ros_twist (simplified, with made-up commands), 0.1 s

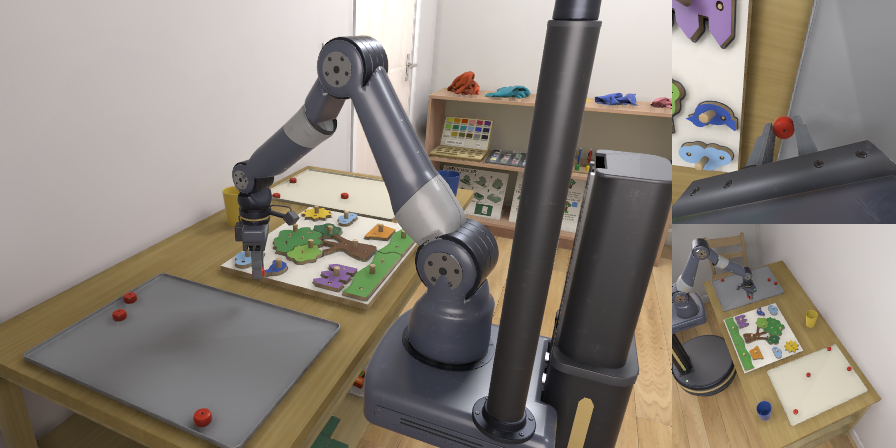R 513 -69 907, 0 1 -100, -46 89 1, 28. Base. Camera -74 774 1449, 39 -83 -39, -90 -43 1

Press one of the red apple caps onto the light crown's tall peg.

twist: {linear: {x: 0.012, y: -0.283, z: 0.001}, angular: {x: 0.00, y: 0.00, z: 0.00}}
gripper: {position: 0.000}
cmd_vel: {linear: {x: 0.000, y: 0.000}, angular: {z: 0.00}}
